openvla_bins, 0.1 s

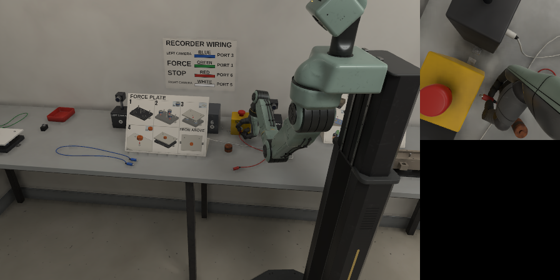R 161 -36 1774, -74 40 55, 60 76 26, 2, tips 22 38 129, 25 65 131, 8 54 76, -14 52 68. Base. Camera 1720, 0 -86 -51

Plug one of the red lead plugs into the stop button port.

128 128 129 128 128 128 0 128 127 128 128 128 128 128 128 128 128 128 128 128 128 128
